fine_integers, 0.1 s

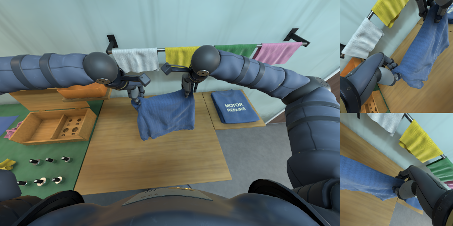R 482 -93 1189, -12 0 -99, 99 2 -12, 5, tips 14 41 122, 21 61 125, 4 62 124, -13 58 122, -27 58 109. L 454 114 1189, -12 3 -99, -95 27 12, 3, tips 18 -42 122, 21 -61 126, 4 -59 125, -13 -54 121, -28 -56 109. Base. Head -3 54. Camera 123 -4 1558, 58 -3 -81, -5 -100 0
48174,-9293,118933,-21380,-21839,1295,519,1438,4122,12182,2101,6075,12502,376,6207,12439,-1300,5771,12231,-2739,5848,10928,45359,11371,118903,18431,-24458,-1437,292,1809,-4184,12218,2063,-6066,12560,407,-5885,12481,-1288,-5449,12143,-2790,-5606,10924,0,0,0,-493,9512

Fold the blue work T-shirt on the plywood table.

47228,-9126,118916,-22208,-21154,1079,0,1694,5354,11651,2074,5057,12185,409,5833,12331,-1283,5642,12186,-2732,5844,10929,46035,11858,118885,17667,-25225,-1313,0,1755,-5607,11610,2018,-4835,12139,429,-5435,12293,-1279,-5384,12116,-2783,-5602,10925,1,0,-3,-479,9507
